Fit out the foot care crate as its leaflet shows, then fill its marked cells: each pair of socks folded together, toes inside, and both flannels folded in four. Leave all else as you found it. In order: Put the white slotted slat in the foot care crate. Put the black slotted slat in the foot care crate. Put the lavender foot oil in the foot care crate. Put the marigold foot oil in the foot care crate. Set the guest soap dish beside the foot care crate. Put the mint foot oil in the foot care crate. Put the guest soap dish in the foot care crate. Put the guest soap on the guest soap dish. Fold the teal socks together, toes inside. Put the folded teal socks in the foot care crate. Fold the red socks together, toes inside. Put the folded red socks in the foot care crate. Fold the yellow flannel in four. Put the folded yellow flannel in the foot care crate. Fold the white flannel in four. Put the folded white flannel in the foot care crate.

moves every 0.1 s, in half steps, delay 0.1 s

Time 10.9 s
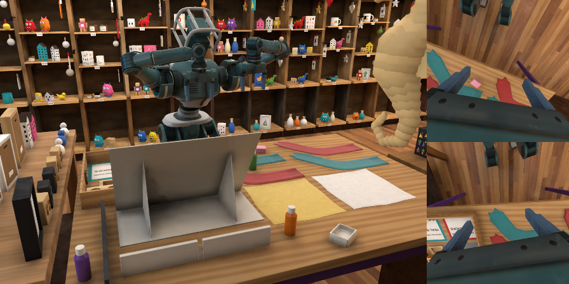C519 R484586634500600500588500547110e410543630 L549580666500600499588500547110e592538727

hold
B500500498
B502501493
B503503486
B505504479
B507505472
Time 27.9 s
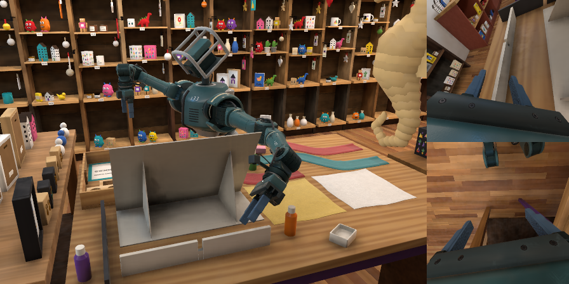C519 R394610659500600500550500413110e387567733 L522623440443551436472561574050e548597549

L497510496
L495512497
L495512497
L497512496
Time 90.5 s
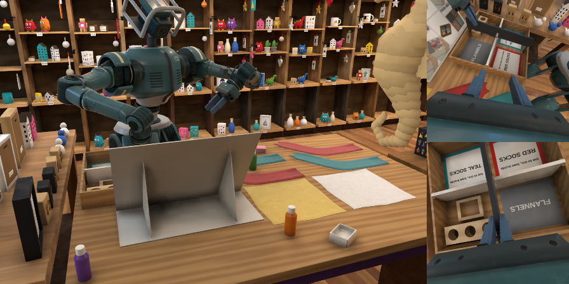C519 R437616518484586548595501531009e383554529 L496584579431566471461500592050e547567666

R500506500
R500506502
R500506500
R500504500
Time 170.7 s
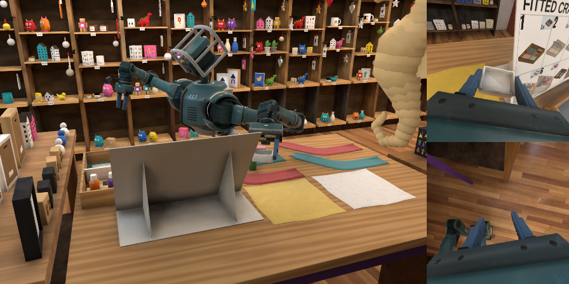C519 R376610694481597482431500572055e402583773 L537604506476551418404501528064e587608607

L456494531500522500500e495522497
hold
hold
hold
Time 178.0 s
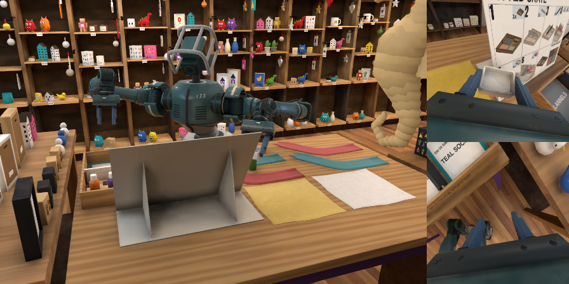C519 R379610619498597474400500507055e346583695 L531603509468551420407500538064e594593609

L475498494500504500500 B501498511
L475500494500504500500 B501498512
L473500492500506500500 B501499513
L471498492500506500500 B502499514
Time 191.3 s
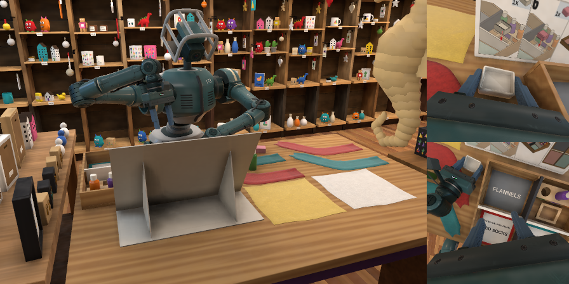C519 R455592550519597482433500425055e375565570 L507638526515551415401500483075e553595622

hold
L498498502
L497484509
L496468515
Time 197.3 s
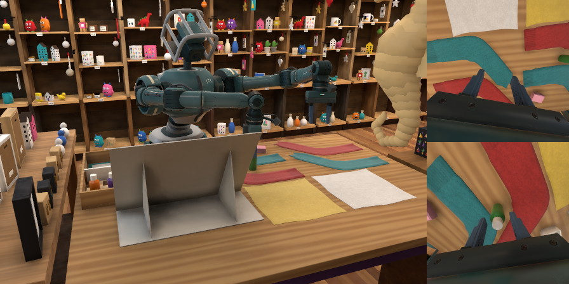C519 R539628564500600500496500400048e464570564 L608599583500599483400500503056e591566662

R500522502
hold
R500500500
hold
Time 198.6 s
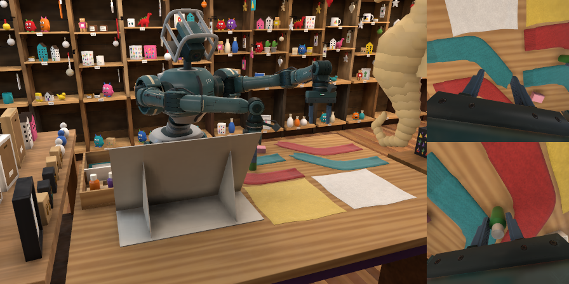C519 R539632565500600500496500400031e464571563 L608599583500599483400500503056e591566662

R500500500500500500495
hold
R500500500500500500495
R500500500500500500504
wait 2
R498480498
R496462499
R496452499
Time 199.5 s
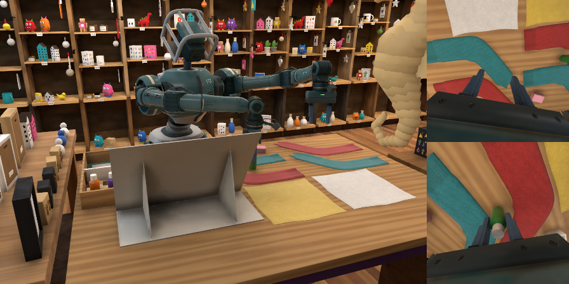C519 R539628564500600500496500400031e464570563 L608599583500599483400500503056e591566662

R493454497
R480458491500498500500
R467460485
R450464475500496500500
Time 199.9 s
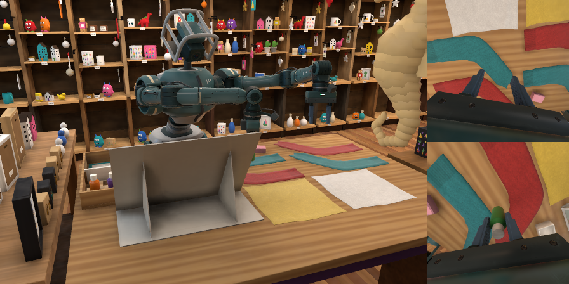C519 R535619563500600500497500400031e459565562 L608599583500599483400500503056e591566662

R436468465500494500500
R425470461500494500500e427480474
R423470459500494502500e424482479
R423470461500494502500e429486482
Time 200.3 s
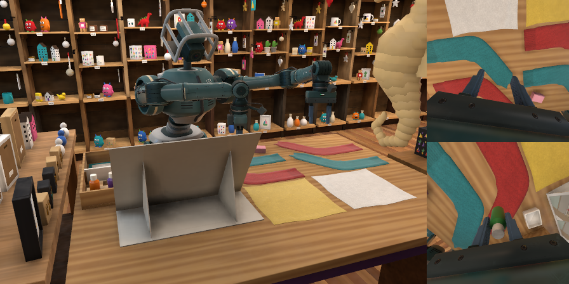C519 R520613555500600499501499400031e445561557 L608599583500599483400500503056e591566662

R425472461502494502500e429490486
R423472459500494500500
R421476459500494500500
R421480459500494500500
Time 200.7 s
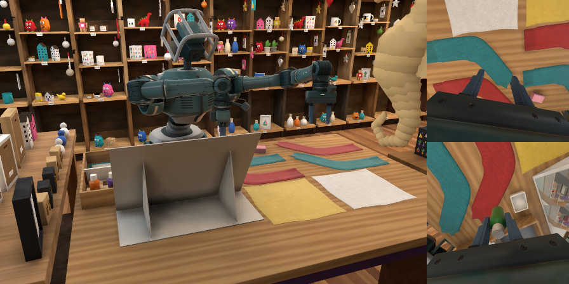C519 R504607546501600500506500400031e429560554 L608599583500599483400500503056e591566662

R419488461500494502500
R419496461500494502500
R417500462500494500500
R417502460500494500500
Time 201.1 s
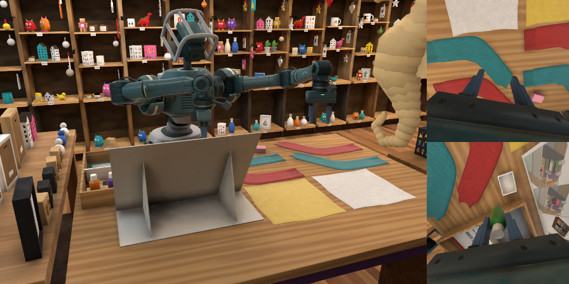C519 R487605538500600500510500401031e414561554 L608599583500599483400500503056e591566662

R417502462500494500500
R417504462500494500500
R417502462500494500500e440506515
R417502462500494502500e446506516
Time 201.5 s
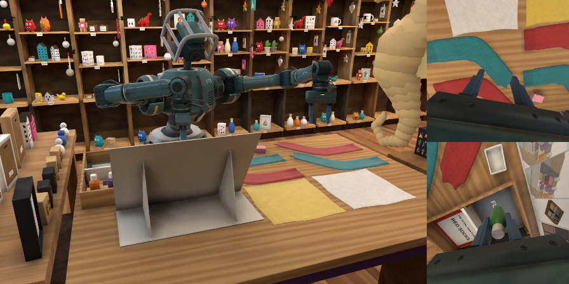C519 R471606531501600500514500401031e403564556 L608599583500599483400500503056e591566662

R417502462500494502500e448508518
R417504462500494500500
R417502462500494500500
R417502462500494500500
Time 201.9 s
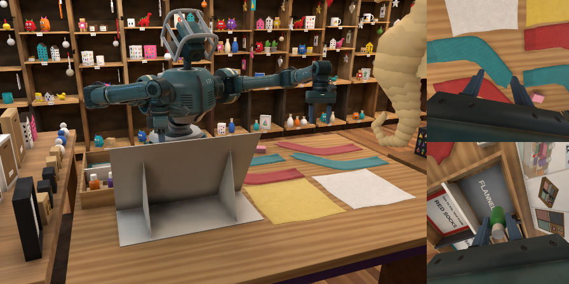C519 R452607521500600500519500402031e389566561 L608599583500599483400500503056e591566662

R419502461500494500500
R424504465500494500500
R433508470500494500500
R450514477
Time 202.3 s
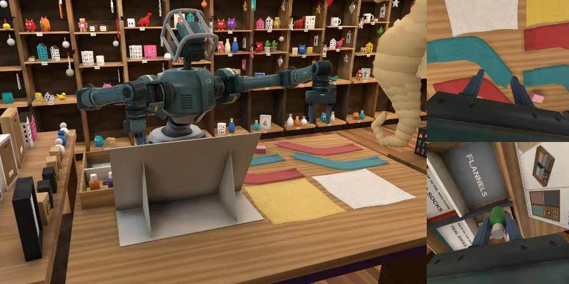C519 R437607515500600500523500403031e383568563 L608599583500599483400500503056e591566662

R467520483
R482526489
R491530493
R493532495
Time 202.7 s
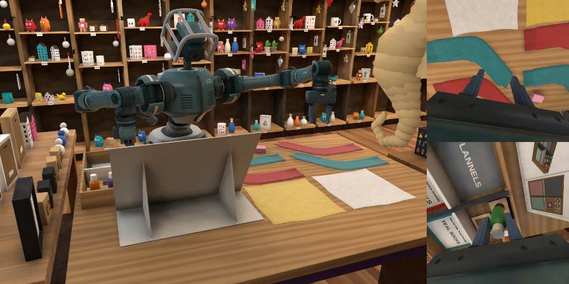C519 R431612511500600500524500403031e380570565 L608599583500599483400500503056e591566662

R493530497
R493530495
R493528495
R495518497
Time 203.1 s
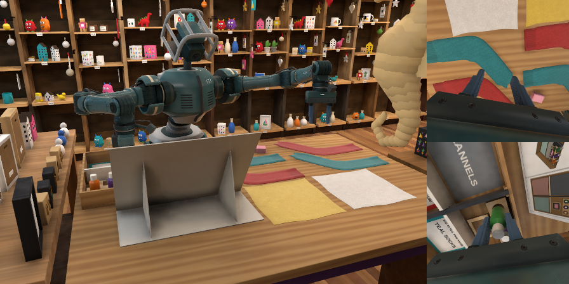C519 R430619510500600500524500403031e379572565 L608599583500599483400500503056e591566662

hold
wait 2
R500502502
R500504502
R500506502
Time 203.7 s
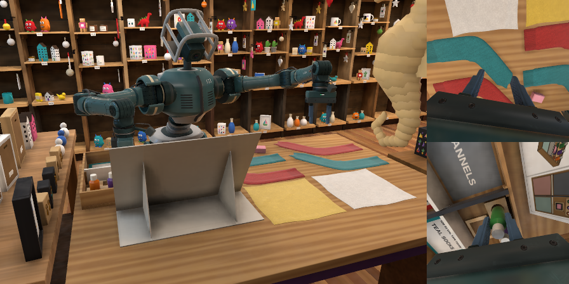C519 R429620510500600500524500403031e379573566 L608599583500599483400500503056e591566662

R500506500
R500506500
R500506500
R500506500
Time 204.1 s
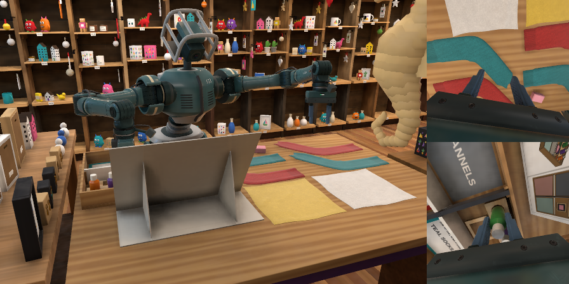C519 R429622510500600500524500403031e379573566 L608599583500599483400500503056e591566662

R500506500
R500506500
R500506500
R500506500
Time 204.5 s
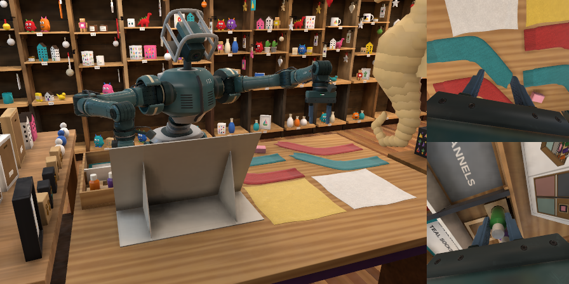C519 R429623510500600500524500403031e379574566 L608599583500599483400500503056e591566662

R500508500
R500508500
R500510500
R500510500
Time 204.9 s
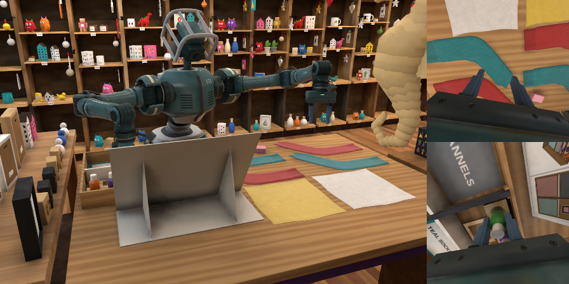C519 R429625510500600500524500403031e379574566 L608599583500599483400500503056e591566662

R500512500
R500512500
R500512500e498496502
R500508500
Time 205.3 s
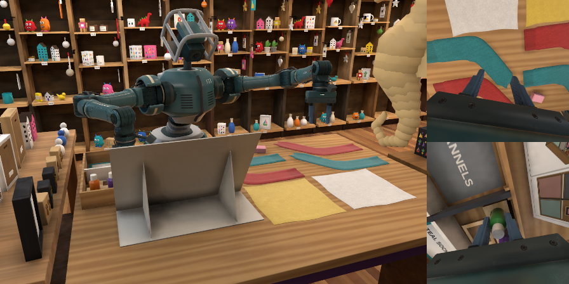C519 R429627510500600500524500403031e378574566 L608599583500599483400500503056e591566662

R500506500
R500506500
R500506500
R500504500
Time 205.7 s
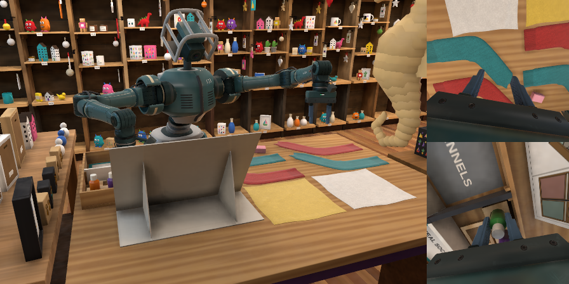C519 R429629510500600500524500403031e378574566 L608599583500599483400500503056e591566662

R500504500
R500504500
R500506500
R500500500
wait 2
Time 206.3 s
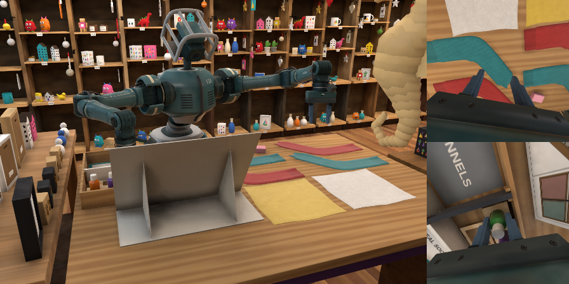C519 R429629510500600500524500403031e378574566 L608599583500599483400500503056e591566662

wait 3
R500500500500500500510
R500500500500500500508
hold
hold
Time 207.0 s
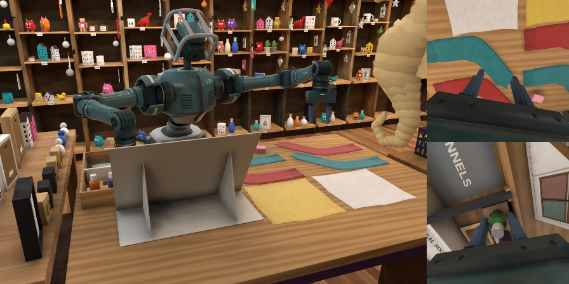C519 R429629510500600500524500403039e378574566 L608599583500599483400500503056e591566662

R500498500
R500482500
R500462500
R500452502
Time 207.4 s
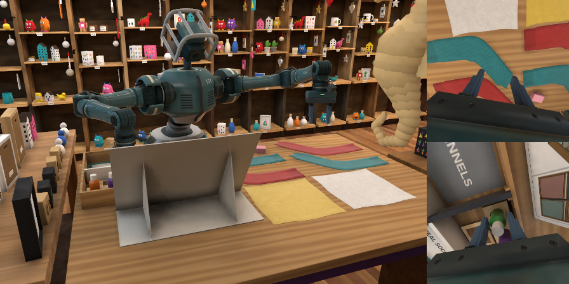C519 R429626510500600500524500403039e378574566 L608599583500599483400500503056e591566662

R500452502
R500452500
R500452500
R500468500
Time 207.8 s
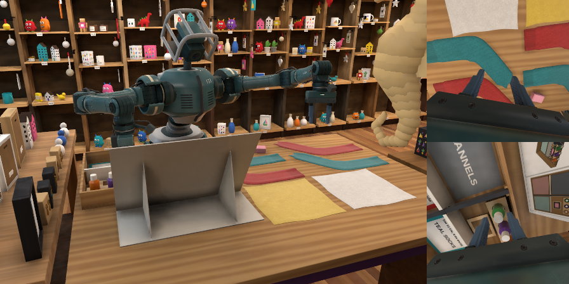C519 R429617510500600500524500403039e379572566 L608599583500599483400500503056e591566662

hold
hold
hold
R523496507500514500506
R546492511500528502511
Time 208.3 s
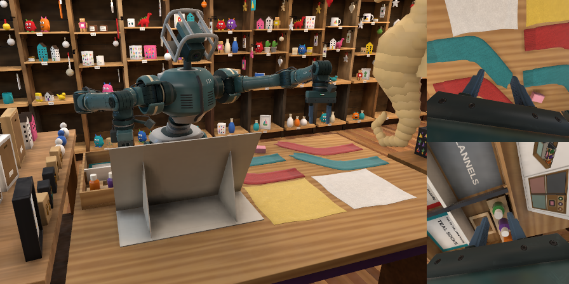C519 R430614511500600500523500403039e380571565 L608599583500599483400500503056e591566662

R559488513500534502500
R557488514500534500507
R555490516500534500500
R555494516500534500503
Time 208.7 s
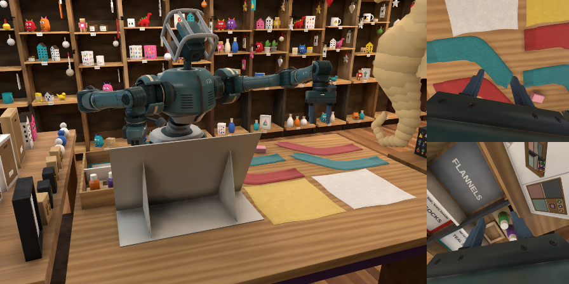C519 R441611514500600500499500400055e386569562 L608599583500599483400500503056e591566662

R557498514500532502500e534486485
R559502513500532500503
R559502513500534500500
R559506515500534500504
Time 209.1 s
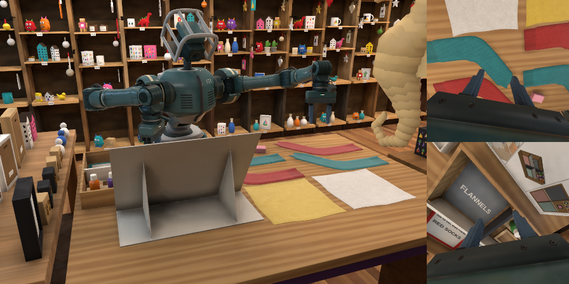C519 R454611517500600500475500403061e393567558 L608599583500599483400500503056e591566662

R559506515500534500500
R559506515500534500503
R559506513500534500500
R559508513500534500503
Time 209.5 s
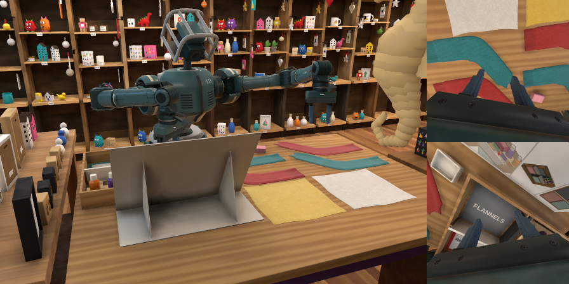C519 R466612520499600500451500413068e402566555 L608599583500599483400500503056e591566662

R559508515500534500500
R559506515500534500503
R559506515500532500500
R559506513500532500504
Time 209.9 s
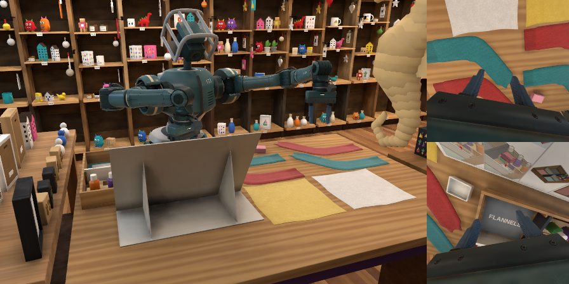C519 R478614523499600500431500427074e412566553 L608599583500599483400500503056e591566662

R559506515500534500500
R559508515500534500503e546488499
R557508514498534500500e548492499
R554508512498534500500e547496501
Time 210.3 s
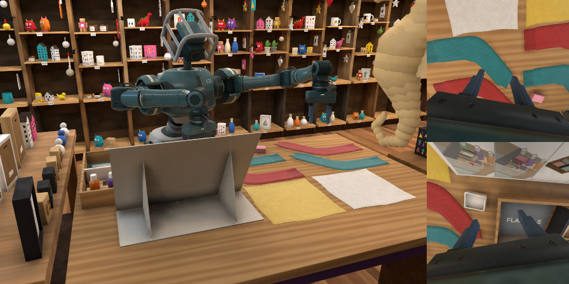C519 R491616526499600501416500446081e422564553 L608599583500599483400500503056e591566662

R548516513500530500500e544506499
R540522510500528500500e535506501
R532530509500526500500e526512500
R526536508500524500500e520512501
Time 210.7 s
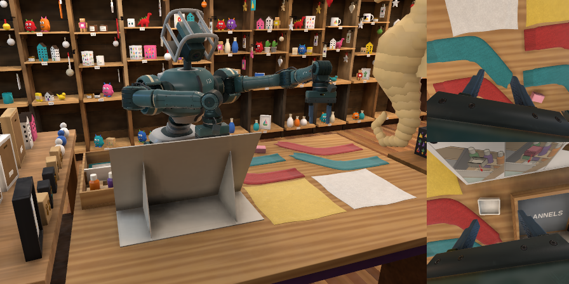C519 R500619529499600500406499467081e430566553 L608599583500599483400500503056e591566662

R523538507500524498500e516514500
R521536505500522500500e518518499
R513522504500514500500e508510501
Re504506499
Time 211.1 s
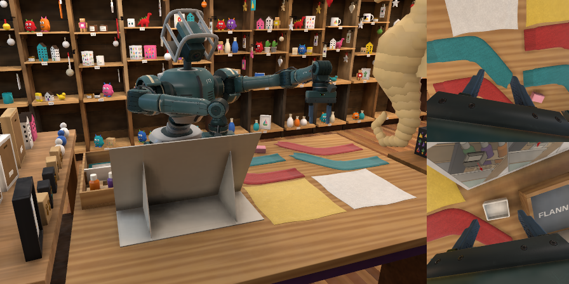C519 R505627530499600501402500483081e434569553 L608599583500599483400500503056e591566662

hold
hold
R500512498
R500524498500500500497
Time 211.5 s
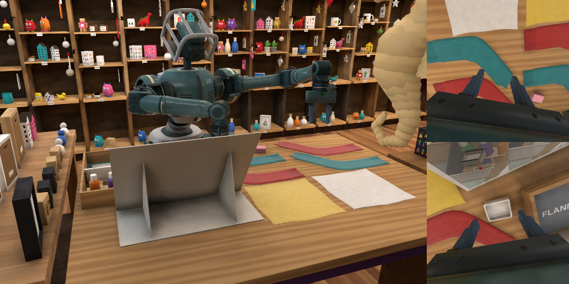C519 R505627530500600501401500483081e434569553 L608599583500599483400500503056e591566662

R498530498
R498528500
R500528498
R500528498
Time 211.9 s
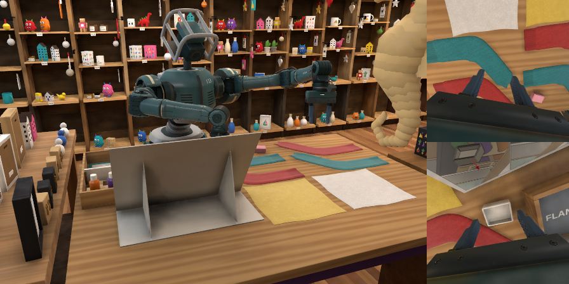C519 R505632530500600501401500484078e434572552 L608599583500599483400500503056e591566662

R500528500
R500526500500498500497
R500516500
hold
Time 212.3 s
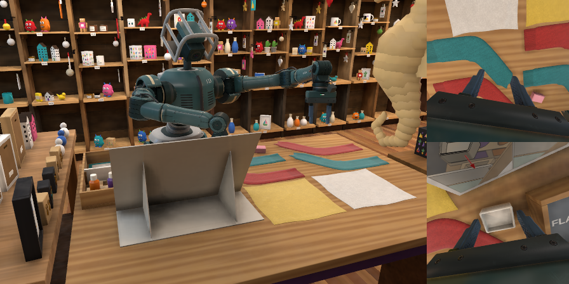C519 R505639530500600501402500483075e434575552 L608599583500599483400500503056e591566662

hold
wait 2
R500500498500500500495
hold
R500500500
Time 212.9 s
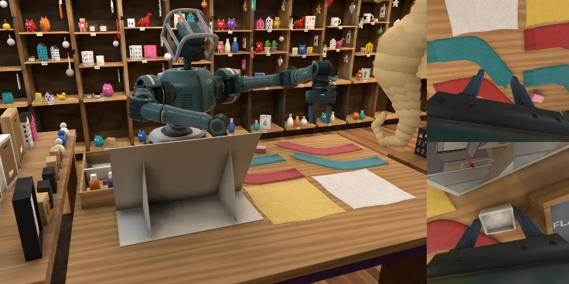C519 R505639530500600501402500483070e434575552 L608599583500599483400500503056e591566662

R500500502500500500495
hold
R500500500500500500495
hold
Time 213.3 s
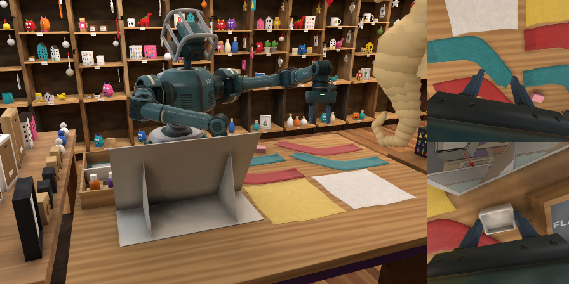C519 R505639530500600501402500482064e434575552 L608599583500599483400500503056e591566662

hold
hold
R500500500500500500495
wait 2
R498478502
R497458505
R499446506
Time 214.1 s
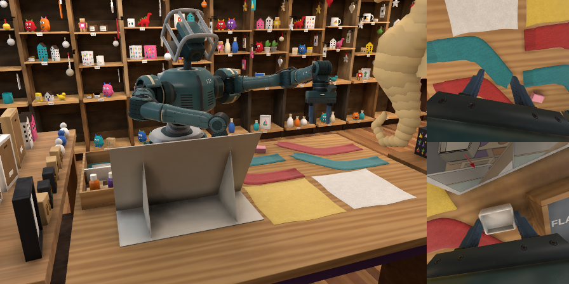C519 R505635530500600501402500483064e433573552 L608599583500599483400500503056e591566662

R497448507
R487450508
R473450510
R453454511
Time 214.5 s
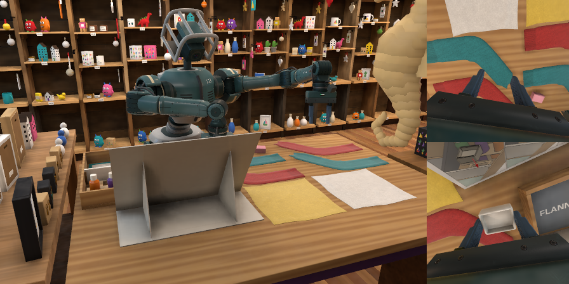C519 R502624532500600500402500483064e430568552 L608599583500599483400500503056e591566662

R437456513
R425460513e424478505
R419462512500500500500
R416472506
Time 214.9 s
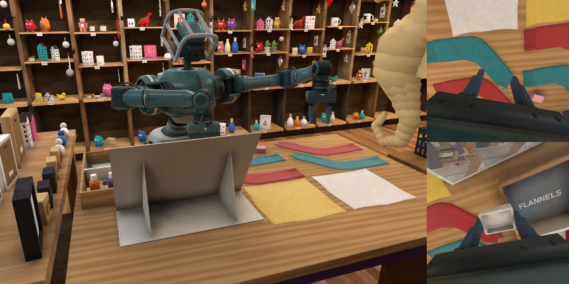C519 R487616535500600500402500483064e414564553 L608599583500599483400500503056e591566662

R413482501500498500500
R410492493502494502500
R409496489502494502500
R409500487500494500500
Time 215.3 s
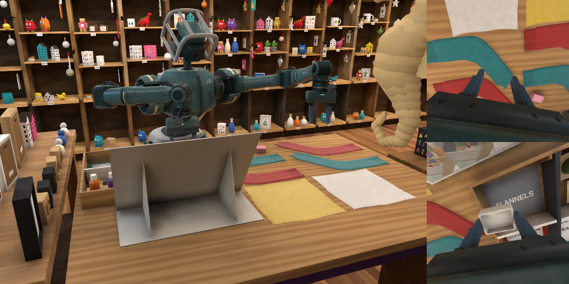C519 R468613534500600501402500480064e397565557 L608599583500599483400500503056e591566662

R409502487500494500500
R409502487500494500500
R409502485500494500500
R407500486500494500500
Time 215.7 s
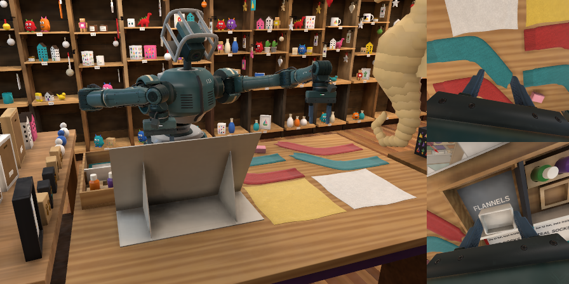C519 R449614531500600500403500475064e382569564 L608599583500599483400500503056e591566662

R407502488500494502500
R409502487500494502500
R411502487500494500500
R415506488500494500500
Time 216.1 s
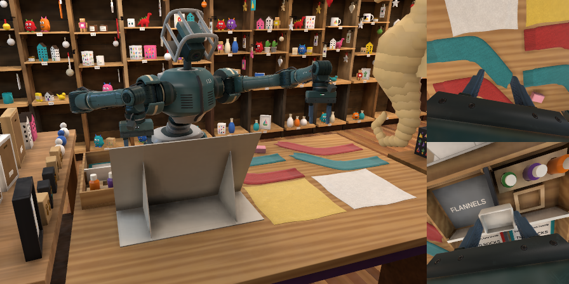C519 R430614528500600500404500471064e371573572 L608599583500599483400500503056e591566662

R421512487500496500500
R435522487
R448530490
R456534490
